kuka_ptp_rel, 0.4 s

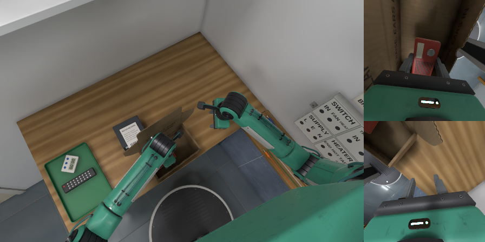R joints 5 24 -25 119 21 -101 -34, 454 -202 1011, 18 4 -98, 91 -38 16, 50. L joints 22 19 -62 100 28 -93 -18, 406 42 906, -1 0 -100, -98 -19 1, 57. Torso joints 905. Camera 241 116 1839, 29 -22 -93, -42 -90 8

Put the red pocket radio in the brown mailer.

R: PTP_REL {A1 0.03, A2 -0.01, A3 -0.01, A4 -0.05, A5 0.01, A6 0.00, A7 -0.01}
L: PTP_REL {A1 -0.81, A2 -0.76, A3 -0.83, A4 -4.91, A5 -0.99, A6 4.29, A7 -1.30}
L: GRIP(74.2)
